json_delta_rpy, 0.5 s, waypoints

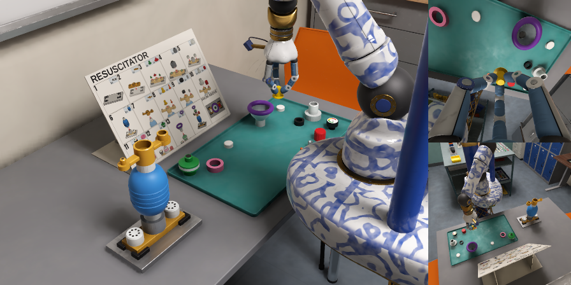R 421 -178 182, 1 0 -100, -22 -97 0, 12, tips 0 -13 146, 15 8 146, -10 6 146. Base. Camera -248 896 833, 54 -64 -55, -78 -63 -3

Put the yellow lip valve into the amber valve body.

{"arm": {"position": {"x": 1.9, "y": 170.4, "z": 97.8}, "rotation": {"roll": 0.6, "pitch": 0.4, "yaw": 9.6}, "grip": 0.00, "thumb": {"thumb_x": 0.0, "thumb_y": 14.7, "thumb_z": -8.0}, "index": {"index_x": -19.0, "index_y": -11.3, "index_z": -12.0}, "middle": {"middle_x": 19.8, "middle_y": -11.4, "middle_z": -13.0}}, "base": {"forward": -0.1, "left": 0.0, "turn_left": 0.0}}
